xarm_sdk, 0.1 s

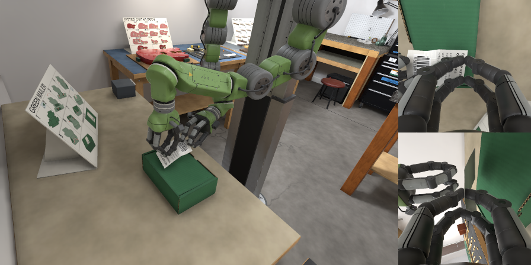R 457 60 153, 94 21 -26, -28 2 -96, 0, tips 19 -4 145, 18 5 145, -18 -1 143, -18 -8 148. L 551 52 158, 0 0 -100, 100 -9 0, 0, tips 19 6 146, 18 -7 146, -18 -7 146, -18 6 146. Base. Camera 886 510 611, -61 -57 -56, -72 68 9
right.set_servo_cartesian([456.8, 59.7, 152.7, -105.4, 4.5, -78.4])
right.set_gripper_position(0)
right.move_thumb(19.2, -4.0, 144.9)
right.move_index(18.4, 5.2, 144.7)
right.move_middle(-18.4, -1.1, 143.0)
right.move_ring(-18.4, -8.0, 148.3)
left.set_servo_cartesian([550.6, 52.5, 158.0, 179.9, -0.1, 84.9])
left.set_gripper_position(0)
left.move_thumb(18.7, 5.5, 146.0)
left.move_index(18.4, -7.5, 146.1)
left.move_middle(-18.4, -6.7, 146.0)
left.move_ring(-18.4, 6.2, 146.1)
base.move(0.0, 0.0, 0.0)

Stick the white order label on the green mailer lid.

right.set_servo_cartesian([453.4, 59.0, 152.2, -105.0, 6.3, -72.4])
right.move_thumb(19.0, 24.2, 125.7)
right.move_index(15.4, -34.8, 110.7)
right.move_middle(-18.4, -36.5, 112.8)
right.move_ring(-18.4, 38.5, 109.7)
left.set_servo_cartesian([550.5, 52.4, 158.0, 179.9, -0.2, 84.9])
left.move_thumb(18.7, 3.1, 144.3)
left.move_index(18.4, -3.4, 144.4)
left.move_middle(-18.4, -2.4, 144.3)
left.move_ring(-18.4, 2.9, 144.8)
base.move(0.0, -0.2, 0.0)
